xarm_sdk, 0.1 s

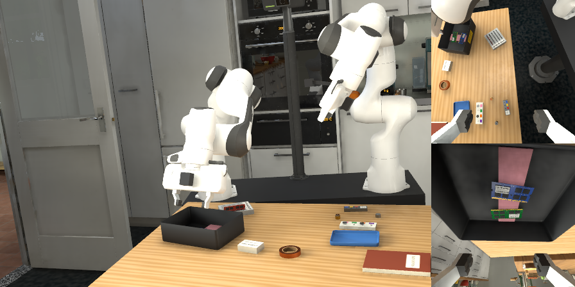R 833 -279 972, 39 -15 -91, 36 93 0, 80. L 619 119 1161, -6 -51 -86, -97 25 -8, 80. Camera 2252 79 1440, -96 -18 -20, -16 98 -10
right.set_servo_cartesian([832.8, -278.8, 971.6, 179.9, 24.7, 159.0])
right.set_gripper_position(850)
left.set_servo_cartesian([619.0, 118.8, 1160.7, -174.6, -30.4, -107.2])
left.set_gripper_position(850)

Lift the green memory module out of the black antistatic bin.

right.set_servo_cartesian([834.8, -277.2, 959.9, 180.2, 21.2, 159.1])
left.set_servo_cartesian([618.9, 118.7, 1160.6, -174.6, -30.4, -107.2])
